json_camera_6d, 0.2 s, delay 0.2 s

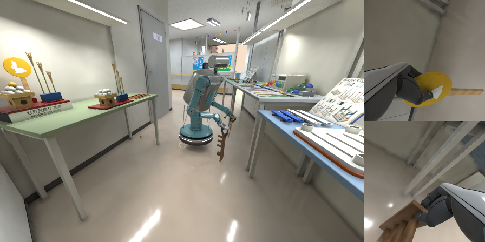R 460 153 1423, 3 93 36, 74 22 -63, 6, tips 15 34 124, 21 54 125, 5 56 125. L 687 4 1795, 17 62 77, -95 -10 29, 3, tips 17 -34 125, 25 -51 125, 4 -53 125. Base. Camera 1036, -1 -93 -37
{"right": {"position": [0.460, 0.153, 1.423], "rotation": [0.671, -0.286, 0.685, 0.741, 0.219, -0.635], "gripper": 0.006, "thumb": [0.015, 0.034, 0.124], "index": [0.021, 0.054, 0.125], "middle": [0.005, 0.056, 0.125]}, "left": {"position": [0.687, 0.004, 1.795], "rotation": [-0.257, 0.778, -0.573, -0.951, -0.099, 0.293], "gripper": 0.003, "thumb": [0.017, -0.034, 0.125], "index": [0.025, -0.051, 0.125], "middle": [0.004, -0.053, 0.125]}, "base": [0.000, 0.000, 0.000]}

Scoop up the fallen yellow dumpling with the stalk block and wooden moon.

{"right": {"position": [0.460, 0.152, 1.423], "rotation": [0.671, -0.285, 0.685, 0.741, 0.219, -0.634], "gripper": 0.000, "thumb": [0.019, 0.064, 0.111], "index": [0.019, 0.034, 0.115], "middle": [0.005, 0.046, 0.120]}, "left": {"position": [0.687, 0.004, 1.795], "rotation": [-0.257, 0.778, -0.573, -0.951, -0.098, 0.293], "gripper": 0.000, "thumb": [0.020, -0.061, 0.114], "index": [0.019, -0.036, 0.118], "middle": [0.004, -0.045, 0.121]}, "base": [-0.065, 0.039, -0.132]}
